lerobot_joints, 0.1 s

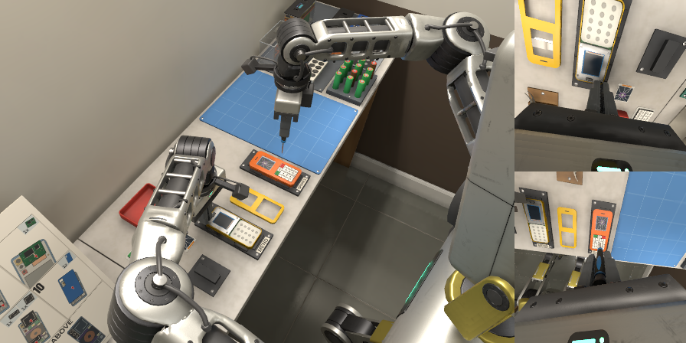R joints 117 37 -107 89 -69 90 17, 478 -181 167, 0 0 -100, 53 -85 0, 16. L joints 102 12 -112 73 109 -75 67, 510 41 39, -1 -1 -100, -18 98 -1, 3. Torso joints 304. Base. Camera 160 307 759, 38 -48 -79, -76 -65 3
{"right_j1.pos": 117.2, "right_j2.pos": 36.8, "right_j3.pos": -107.1, "right_j4.pos": 88.9, "right_j5.pos": -68.6, "right_j6.pos": 90.4, "right_j7.pos": 17.1, "right_grip.pos": 14, "left_j1.pos": 102.3, "left_j2.pos": 12.0, "left_j3.pos": -111.9, "left_j4.pos": 72.7, "left_j5.pos": 108.5, "left_j6.pos": -75.4, "left_j7.pos": 66.6, "left_grip.pos": 3, "t1.pos": 303.6, "forward.pos": 0.0, "left.pos": 0.0, "turn_left.pos": 0.0}

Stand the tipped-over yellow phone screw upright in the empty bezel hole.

{"right_j1.pos": 117.2, "right_j2.pos": 36.8, "right_j3.pos": -107.1, "right_j4.pos": 88.9, "right_j5.pos": -68.6, "right_j6.pos": 90.4, "right_j7.pos": 17.1, "right_grip.pos": 0, "left_j1.pos": 102.5, "left_j2.pos": 11.8, "left_j3.pos": -112.1, "left_j4.pos": 72.9, "left_j5.pos": 108.2, "left_j6.pos": -75.4, "left_j7.pos": 67.0, "left_grip.pos": 4, "t1.pos": 303.6, "forward.pos": -0.1, "left.pos": 0.0, "turn_left.pos": 0.0}
